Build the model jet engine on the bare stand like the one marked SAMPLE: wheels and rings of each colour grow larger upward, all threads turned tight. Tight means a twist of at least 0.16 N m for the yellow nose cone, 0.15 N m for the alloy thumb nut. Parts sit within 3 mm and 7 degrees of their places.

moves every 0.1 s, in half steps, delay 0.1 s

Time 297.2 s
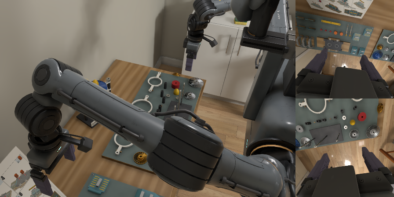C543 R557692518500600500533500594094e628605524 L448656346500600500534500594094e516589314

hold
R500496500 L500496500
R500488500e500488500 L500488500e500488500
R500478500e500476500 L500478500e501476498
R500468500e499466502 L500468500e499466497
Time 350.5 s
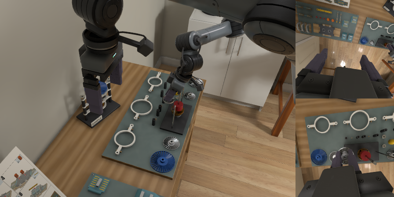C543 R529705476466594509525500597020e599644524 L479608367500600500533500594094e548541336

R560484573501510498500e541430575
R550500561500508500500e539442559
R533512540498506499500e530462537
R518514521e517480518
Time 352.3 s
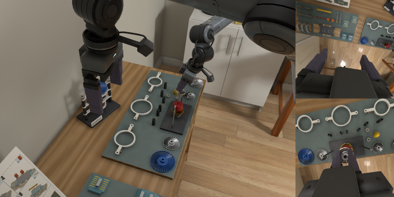C543 R543708492467594511533500595020e610628542 L479608367500600500533500594094e548541336

R500518500
R500538500
R500556500
R500566500
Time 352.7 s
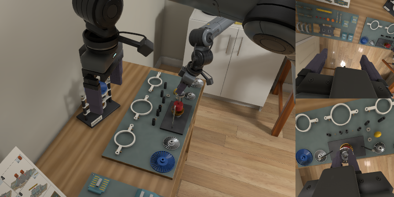C543 R542713492468594511533500595020e610629541 L479608367500600500533500594094e548541336

R502564501502500501500
R502556501e501518492
R500542500500500500500
R500524500500500500512
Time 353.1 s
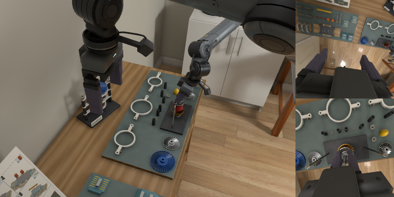C543 R542727492468594512533499594020e611635539 L479608367500600500533500594094e548541336

R500512500
hold
hold
hold
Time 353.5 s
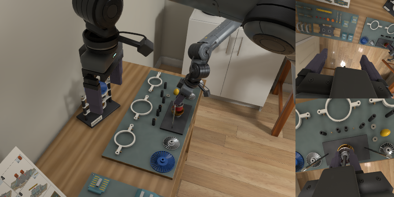C543 R543729492468594512533499594032e611636538 L479608367500600500533500594094e548541336

R500498500
hold
hold
hold
R507478498
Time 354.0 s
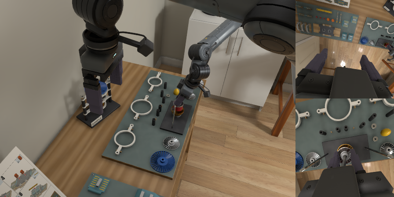C543 R543729492468594512533499594032e611636538 L479608367500600500533500594094e548541337

R515452494499500502500
R521432494503502505500
R526418498504504508495e508470520
R526412504503504509500e510464522
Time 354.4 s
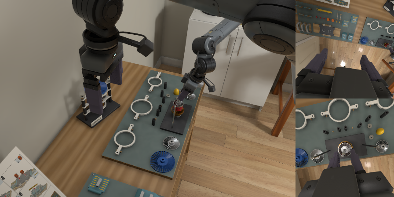C543 R547717491465593513534500594032e613634541 L479608367500600500533500594094e548541337

R523416518505504510500e513464523
R513444538506504508500
R500476559504504508500
R486514575503504509500
